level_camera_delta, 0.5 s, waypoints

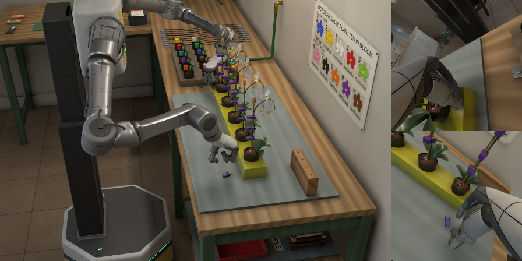R 75 1075 1447, -17 98 7, 95 14 27, 13, tips 16 30 122, 18 71 123, 7 47 80, -11 44 72. L 67 1099 2086, 14 98 -15, 78 -1 63, 0, tips 19 -46 120, 20 -55 121, 7 -49 67, -11 -47 60. Base. Camera 1163, -1 54 84, 100 2 0

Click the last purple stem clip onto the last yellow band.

R492502498499433487501t500500500i500500500m500500500r500500500 L500510501499499501500t503473487i506524484m500501501r500500500 B500500500
